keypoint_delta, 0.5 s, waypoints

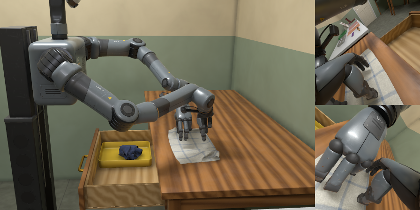R 213 527 1314, 14 99 -1, 13 -1 99, 70, tips 17 3 123, 27 90 125, 6 90 125, -13 40 66. L 110 529 1316, 1 100 -1, -15 1 99, 71, tips 17 -3 124, 28 -90 124, 6 -90 125, -13 -40 67. Base. Camera 1376, 0 29 96, 100 -1 0

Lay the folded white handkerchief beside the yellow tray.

R498503506500499496501499505t500500500i500500500m500500500r500500500 L496502493501501496499501505t500500499i500500500m500500500r500500500 B500500500
